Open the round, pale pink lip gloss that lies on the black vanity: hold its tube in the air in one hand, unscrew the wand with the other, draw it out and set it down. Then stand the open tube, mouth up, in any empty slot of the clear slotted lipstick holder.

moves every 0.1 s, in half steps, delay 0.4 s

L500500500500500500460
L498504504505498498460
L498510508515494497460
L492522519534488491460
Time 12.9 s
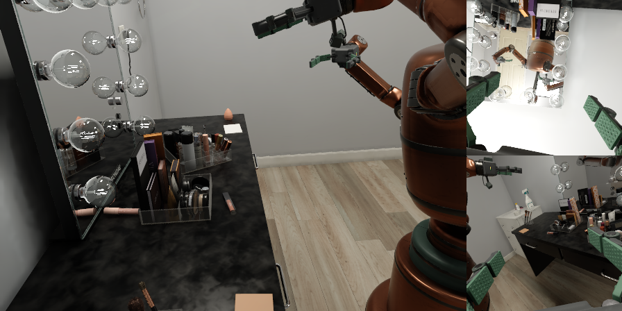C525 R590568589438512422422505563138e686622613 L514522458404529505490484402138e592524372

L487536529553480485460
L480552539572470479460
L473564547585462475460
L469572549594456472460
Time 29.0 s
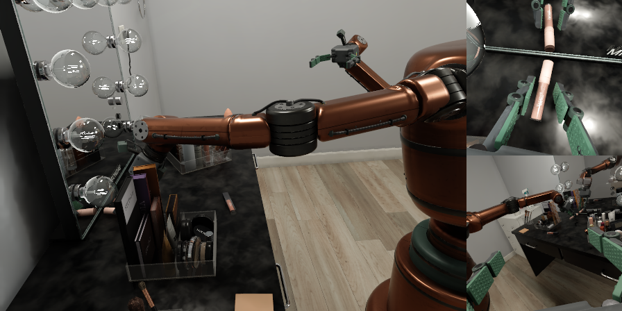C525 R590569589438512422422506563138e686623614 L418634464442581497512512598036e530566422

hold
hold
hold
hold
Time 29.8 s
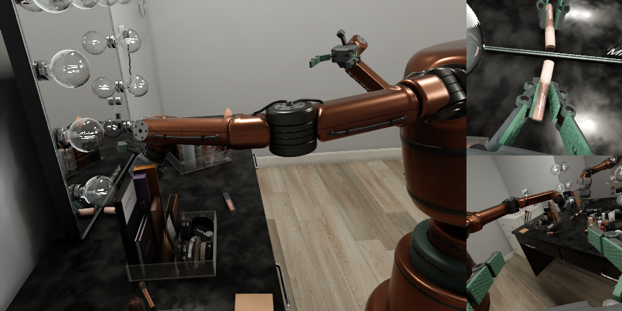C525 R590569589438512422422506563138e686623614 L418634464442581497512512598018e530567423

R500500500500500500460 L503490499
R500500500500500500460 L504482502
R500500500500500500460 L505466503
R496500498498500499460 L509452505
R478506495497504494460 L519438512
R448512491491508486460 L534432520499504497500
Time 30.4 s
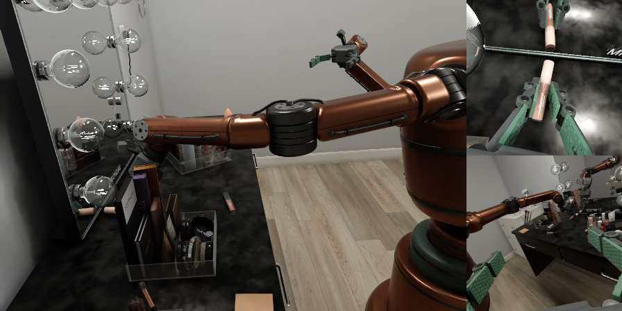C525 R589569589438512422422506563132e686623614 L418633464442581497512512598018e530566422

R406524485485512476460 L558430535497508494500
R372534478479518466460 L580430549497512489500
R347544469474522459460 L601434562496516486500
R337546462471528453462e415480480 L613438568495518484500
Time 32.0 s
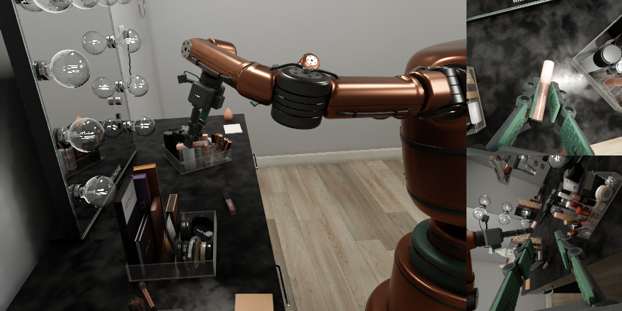C525 R517590562420529447494584554042e646612600 L470599500464593507549512586018e532549418

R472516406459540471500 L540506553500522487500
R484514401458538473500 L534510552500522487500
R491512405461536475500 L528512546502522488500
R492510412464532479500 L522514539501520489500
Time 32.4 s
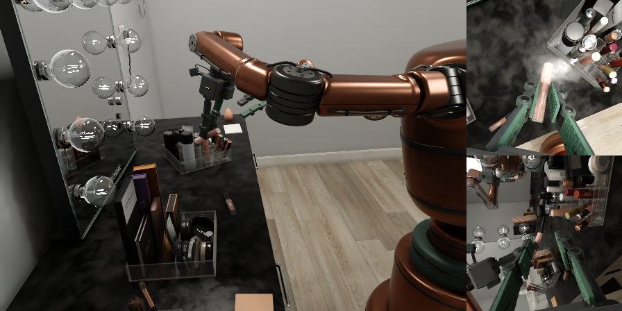C525 R507595547416534458523593530042e639611592 L480598510473596511561508579017e530549424

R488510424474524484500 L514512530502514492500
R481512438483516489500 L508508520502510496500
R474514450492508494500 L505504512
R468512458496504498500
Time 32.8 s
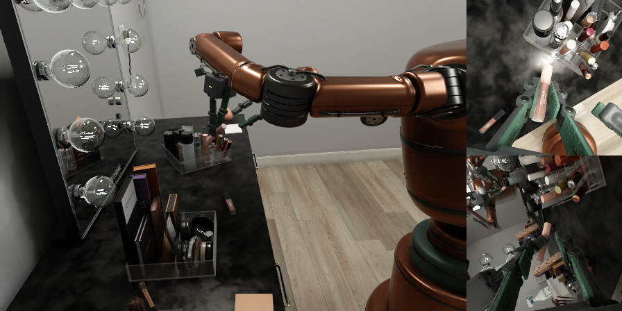C525 R505597530413538468540592500042e633614580 L485600518483597514571503570017e528552430

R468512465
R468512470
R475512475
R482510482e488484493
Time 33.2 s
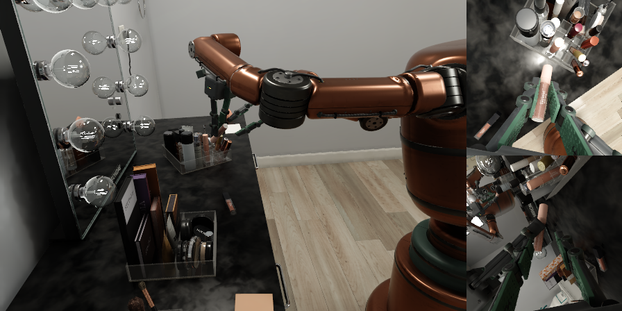C525 R500599520413540472544589490041e629613571 L485601521485598515574501567017e528554432

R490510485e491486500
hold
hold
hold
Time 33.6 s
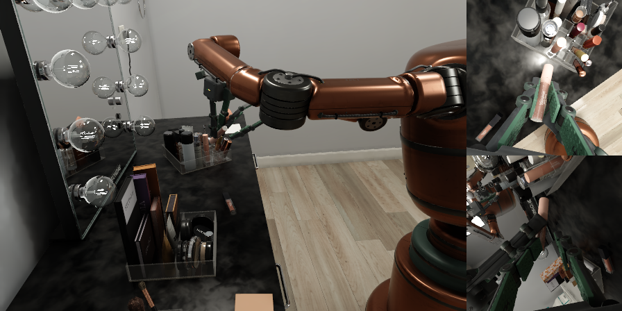C525 R496600517412539472543589489038e626612568 L485602520485598516575501566018e528554431

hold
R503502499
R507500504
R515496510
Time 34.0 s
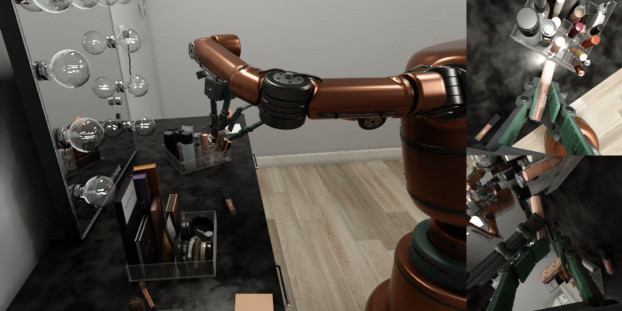C525 R495601516413540472544589490036e626610569 L485602520485598515575501566018e528554431

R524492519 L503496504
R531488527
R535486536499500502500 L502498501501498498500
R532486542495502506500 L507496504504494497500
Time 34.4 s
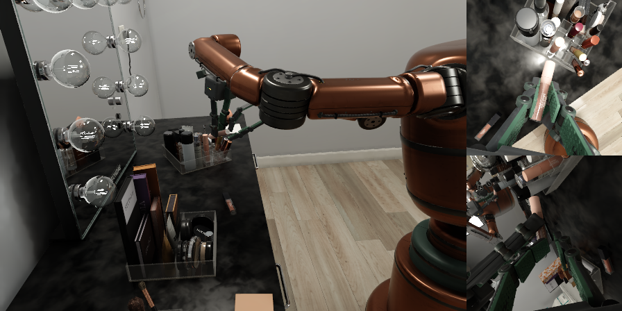C525 R496601517413540472544589490036e626611569 L486601521485598516575501566018e528554431

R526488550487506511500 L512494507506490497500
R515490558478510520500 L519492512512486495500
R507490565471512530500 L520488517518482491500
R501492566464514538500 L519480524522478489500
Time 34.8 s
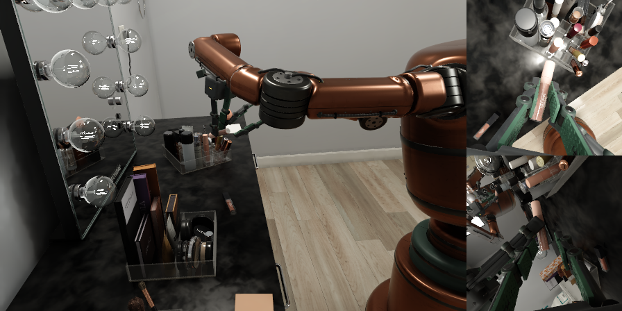C525 R502599522412539472543590489041e630614574 L486601521486598516574500568018e528554432

R501494564460514542500e563568488 L515474528524474488500
R501496555456512545500e557554494 L506466532525474486500
R502494544455510547500e546530520 L498460538525474486500
R504496531454510548500 L489454542524474483500
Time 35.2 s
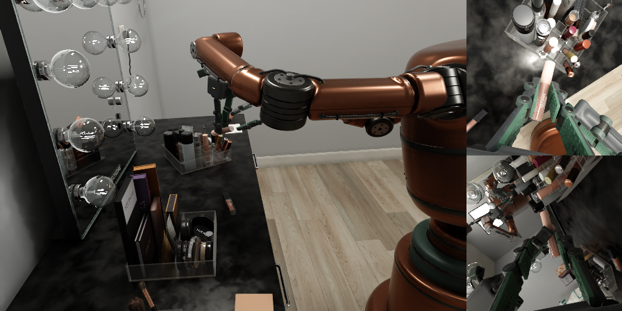C525 R503597533406520473528592472042e639624575 L489599524488596524566490574018e528554429

R505500525455508547500e506460582 L483450545522476484500
R508502520457506543500e490448571 L477448544521478486500
R511500510463502540500e480456539 L476452542518480487500
R509500500473500531500e480478508 L479462532515484490500
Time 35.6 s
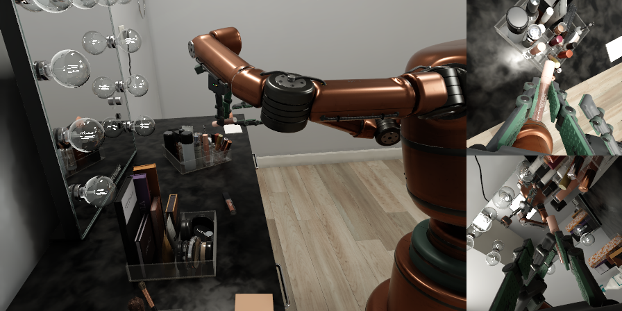C525 R504596540403487478501585447042e648631577 L489593530491593536552473581018e528555429

R506498497483498520500e484492492 L484474521510490494500
R504498497492498511500 L492484511
L498492504503498499500
L502496501
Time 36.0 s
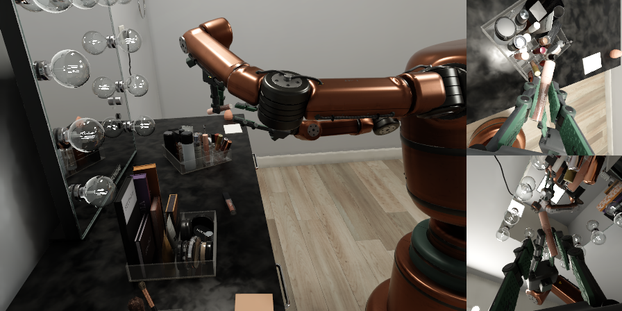C525 R505596543409461486481568429042e645624586 L485584538494589546538460583017e527555435

R500500500
hold
R500498500500500500496
R498494499
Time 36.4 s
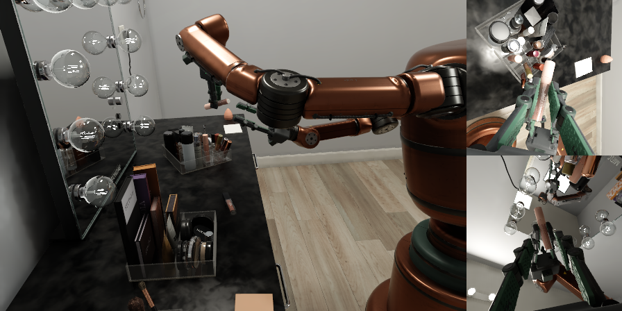C525 R505596542411455487479564426042e644623585 L484583539494588548536457583017e527555436

R493490496
R487484491
R480476487
R474470484
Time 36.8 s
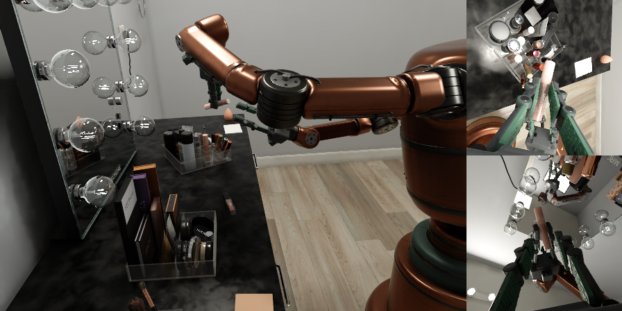C525 R505596542411456487479564426038e644623585 L484583539494588548536457583017e527555436

R473468483
R472468481
R474470484
R480474487
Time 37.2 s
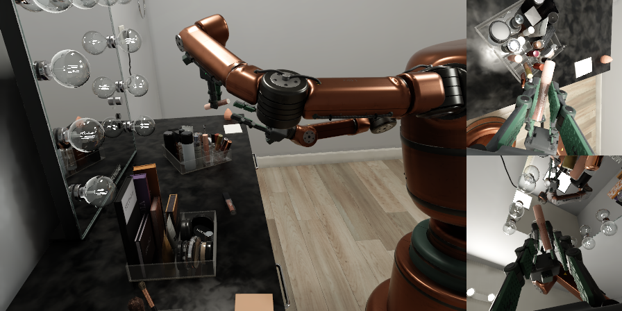C525 R502592541411455487479564426038e641621583 L484583539494588548536457583017e527555436

R487482491
hold
hold
hold
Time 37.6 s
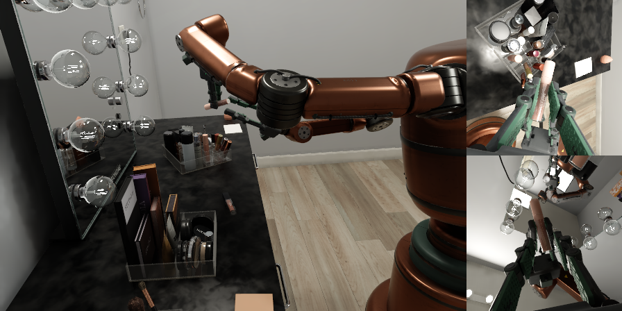C525 R497587538411455487479564426038e636618580 L484583539494588548536457583017e527555436

R502500501500500500471
hold
hold
R500498500
hold
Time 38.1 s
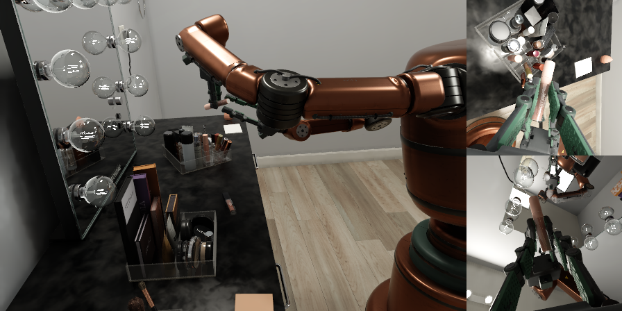C525 R496586537411456487479564426038e635617579 L484583539494588548536457583017e527555436

hold
hold
hold
hold
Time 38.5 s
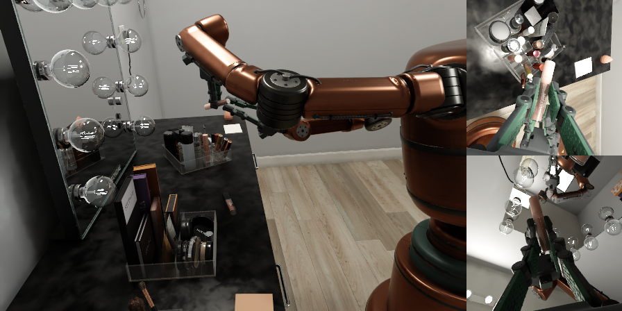C525 R496586537411456487479564426019e635617579 L484583539494588548536457583017e527555436

hold
hold
hold
R502496501
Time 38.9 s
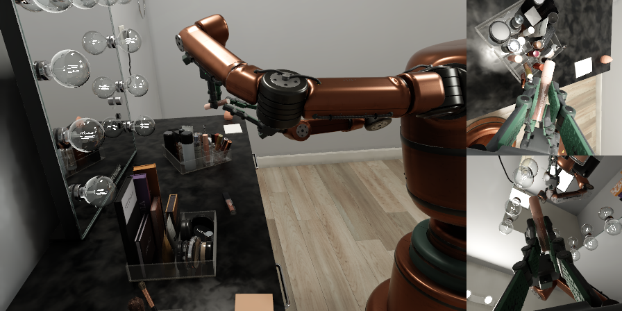C525 R496586537411456487479564426018e635617579 L484583539494588548536457583017e527555436

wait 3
R501498498 L501500498500500500524
hold
L500494496
R500500500 L502482492
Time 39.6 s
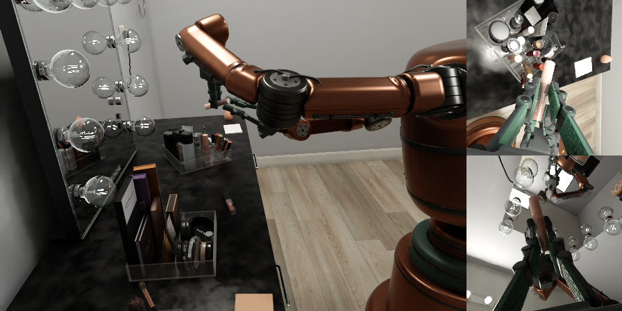C525 R496586537411456487479564426018e635617579 L484582539494588548536457583017e527555436

L504464484
R502498501 L506450476499502502500
R502500501506504501500 L507444470498510508500
R504504502516506504500 L509446471497524514500
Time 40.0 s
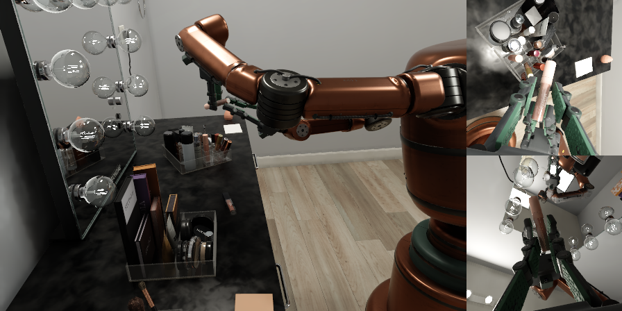C525 R496586537411456487479564426018e635617579 L484582538495588548536457583040e527554436

R504508502530510507500 L513458480493544526500
R505510503544514512500 L515472488489562535500
R504512505553518514500 L520484497486580544500
R506514505561520516500 L522492500484590548500
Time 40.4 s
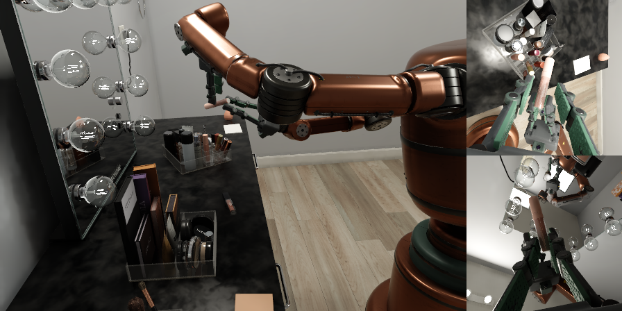C525 R496586537411455487477566429018e635617579 L485573534494588547542459581042e528550433

R506516505563522517500 L523498503483598550500
R506516505564524520500 L521498502481600549500
R508514506563524522500 L522498505481600549500
R507516508563524522500e501496507 L521498502479600548500
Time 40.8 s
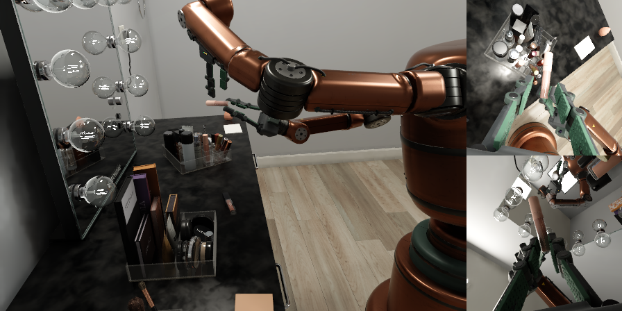C525 R497589538414453482465582454018e635615582 L488569532492590544581480556042e528548434

R508516506562524524500e497490510 L522500505480600546500
R506516505560526523500e494484508 L522498505479602545500
R506516505561526525500e488476510 L521498502478602542500
R506512505560526527500e487476507 L521498502478604542500
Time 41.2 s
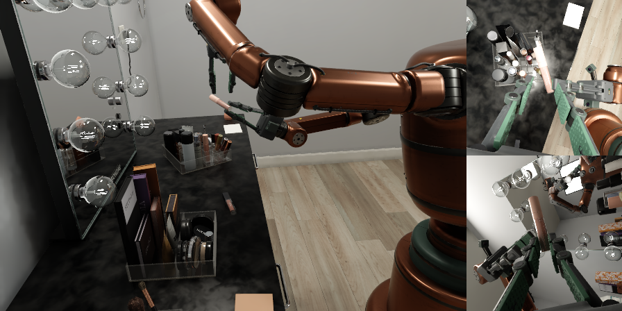C525 R498592539417450475450586494018e634613584 L491569533490592538599512499042e527547436

R508516506559526529500e488480505 L521498502477604540500
R505516507558526528500e486478502 L520498504476604537500
R505516507557528530500e486478497 L523496503474604536500
R507514508557528530500e484476496 L523498503474604536500
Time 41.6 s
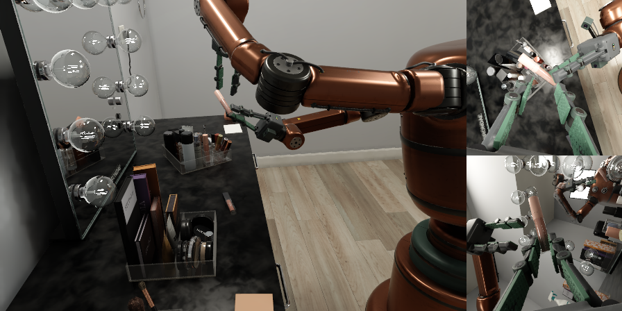C525 R499595540420448469440572534018e633609586 L495569533487593533573532439042e527546438

R509514505557528532500e484482492 L523498503475604534500
R508516506555528533500e483482489 L523498503473604533500
R506514505554528535500e480482483 L523498503473604531500
R506516505554528535500 L521498502471604530500
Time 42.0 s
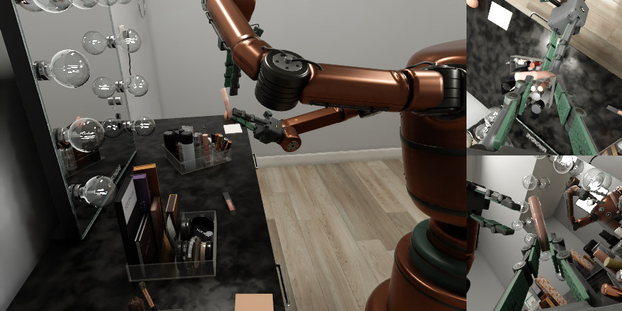C525 R500598541425446463437543565018e630606585 L499569534485595528514530406042e527545440

R506512505550528533500 L519498503473596526500
R506512505543524529500e483486477 L519498503475586521500
R504508505531518523500e483488480 L514498503481566515500
R503506504521512516500 L509498500487546511500
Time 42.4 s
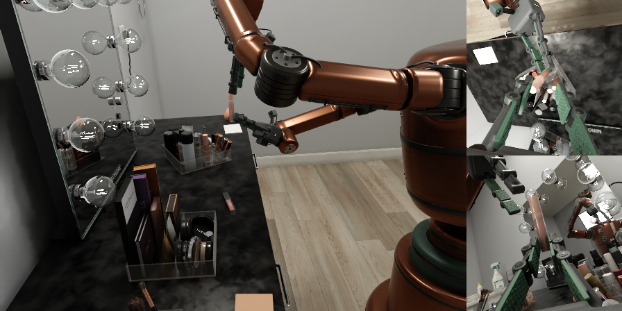C525 R501600542429444457445504584018e627603583 L503569535482596523450511414042e527544443

R502502501511506508500
L503500499496510503500
R501498498
L502500501500500500500
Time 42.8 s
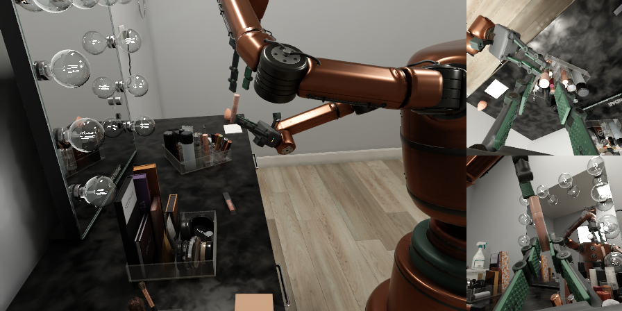C525 R502602543433443453458477588018e624601579 L505569535481596519417494444042e527543445

hold
hold
L500504500500500500487
L499512502
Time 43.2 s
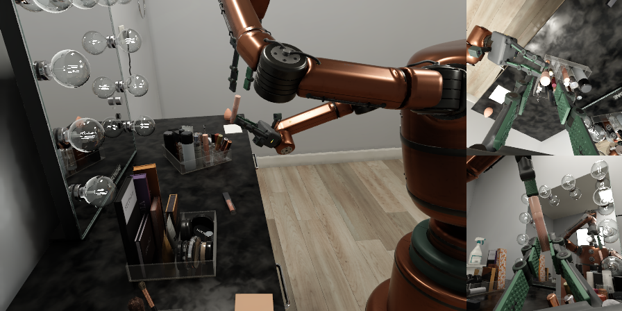C525 R502603543433443452459475588018e624601579 L505569535480596518415492448042e527543445

L495526504
L492536507
L489542508
L489542508
L492534507
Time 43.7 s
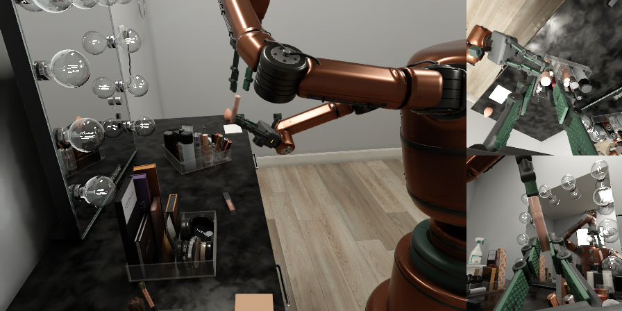C525 R502603543433443452459475588018e624601579 L505570535480596518415492448029e527543445

L495524504500500500483
hold
hold
hold
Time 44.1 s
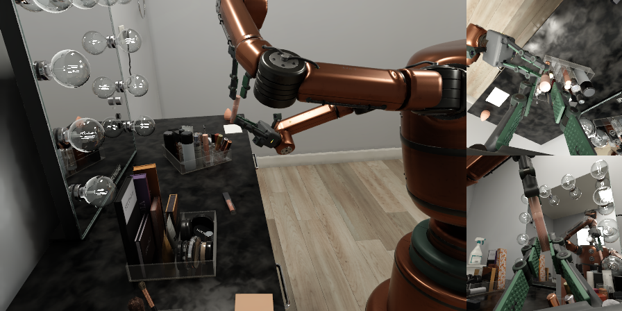C525 R502603543433443452459475588018e624601579 L503577537480596518415492448029e526547445

L502500501
hold
hold
L502500501500500500490
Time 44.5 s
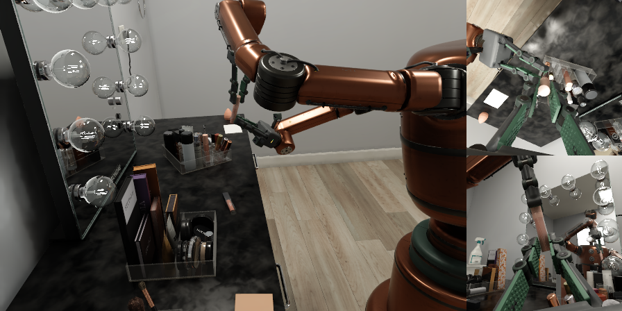C525 R502603543433443452459475588018e624601579 L502580537480596518415492448019e526547445

L502498501503492499500
L502498501509456491500
L502498501520412483500
L500500500526382477500
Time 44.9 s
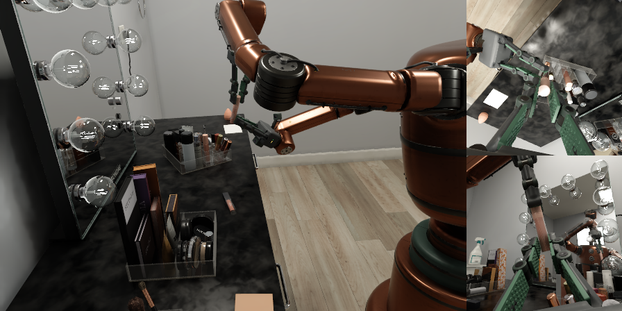C525 R502603543433443452459475588018e624601579 L502580537480596518415492448018e526547445

L502500501527372474500
L502498501527370474500
L502498501527370474500
L502498501526370475500
